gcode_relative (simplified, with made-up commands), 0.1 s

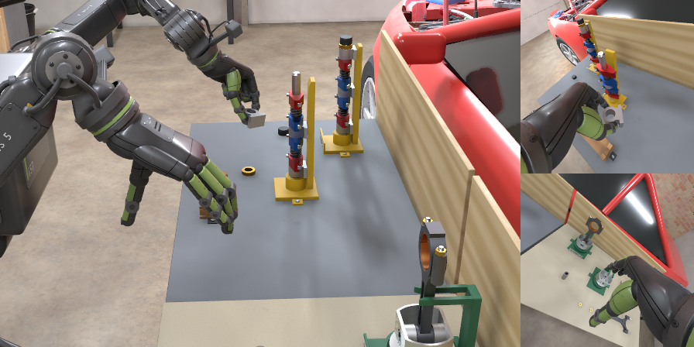R 398 -447 378, 0 0 -100, 100 0 0, 96, tips 15 -12 123, 21 106 124, 4 106 125, -13 107 122, -28 104 102. L 488 206 239, 27 -30 -91, -55 -83 11, 15, tips 15 -25 124, 15 -67 125, 6 -45 63, -10 -42 56, -22 -42 51. Base. Camera 486 -1194 816, 1 89 -46, 100 -2 -2

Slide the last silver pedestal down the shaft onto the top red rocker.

T2 G91 G1 X2.9 Y9.6 Z11.9 A0.9 B-0.4 C5.5 S0.0
